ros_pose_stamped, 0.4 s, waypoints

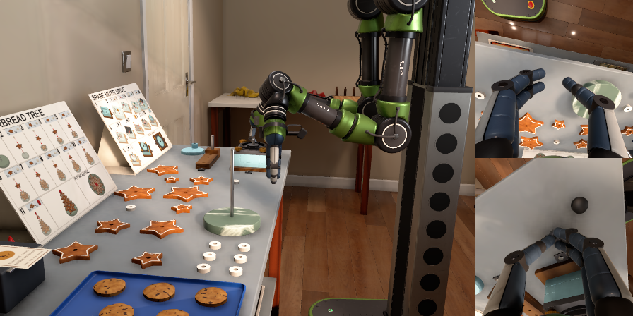R 439 -277 874, 0 0 -100, -89 45 0, 0, tips 0 -7 145, 12 8 147, -12 8 147. L 404 324 942, 0 0 -100, 1 100 0, 27, tips 0 22 146, 12 -21 146, -12 -21 146. Base. Camera 445 1555 1302, 4 -97 -25, -100 -5 1
right_pose: {position: {x: 0.4390, y: -0.2772, z: 0.8744}, orientation: {x: 0.524, y: -0.852, z: 0.001, w: 0.001}}
right_gripper: {position: 0.0000}
right_thumb: {thumb_x: 0.0000, thumb_y: -0.0073, thumb_z: 0.1452}
right_index: {index_x: 0.0115, index_y: 0.0081, index_z: 0.1466}
right_middle: {middle_x: -0.0115, middle_y: 0.0083, middle_z: 0.1468}
left_pose: {position: {x: 0.4042, y: 0.3245, z: 0.9420}, orientation: {x: -0.006, y: -1.000, z: -0.001, w: 0.001}}
left_gripper: {position: 0.0267}
left_thumb: {thumb_x: 0.0000, thumb_y: 0.0225, thumb_z: 0.1457}
left_index: {index_x: 0.0115, index_y: -0.0213, index_z: 0.1465}
left_middle: {middle_x: -0.0115, middle_y: -0.0214, middle_z: 0.1462}
base: {forward: 0.0000, left: 0.0000, turn_left: 0.000}

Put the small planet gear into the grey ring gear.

right_pose: {position: {x: 0.4383, y: -0.2764, z: 0.8800}, orientation: {x: 0.523, y: -0.853, z: 0.000, w: 0.008}}
right_gripper: {position: 0.0005}
right_thumb: {thumb_x: 0.0000, thumb_y: -0.0018, thumb_z: 0.1432}
right_index: {index_x: 0.0115, index_y: 0.0048, index_z: 0.1454}
right_middle: {middle_x: -0.0115, middle_y: 0.0042, middle_z: 0.1447}
left_pose: {position: {x: 0.4039, y: 0.3249, z: 0.9424}, orientation: {x: -0.006, y: -1.000, z: -0.001, w: 0.001}}
left_gripper: {position: 0.0270}
left_thumb: {thumb_x: 0.0000, thumb_y: 0.0235, thumb_z: 0.1460}
left_index: {index_x: 0.0115, index_y: -0.0215, index_z: 0.1467}
left_middle: {middle_x: -0.0115, middle_y: -0.0211, middle_z: 0.1464}
base: {forward: -0.0001, left: -0.0003, turn_left: 0.000}
